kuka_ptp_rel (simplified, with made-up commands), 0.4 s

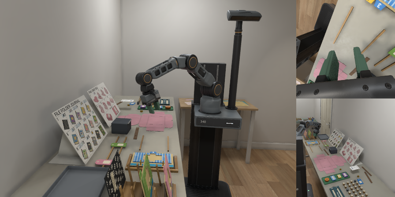R joints 43 46 64 8 88 -90, 459 -337 229, -13 30 -94, 70 -65 -30, 33. Torso joints 576. Base. Camera 1702 -152 581, -96 -17 -22, -18 98 1

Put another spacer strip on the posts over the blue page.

PTP_REL {A1 0.06, A2 -0.15, A3 0.21, A4 0.01, A5 -0.08, A6 -0.07}
SET_base({forward -50.7, left 0.0, turn_left 0.00})
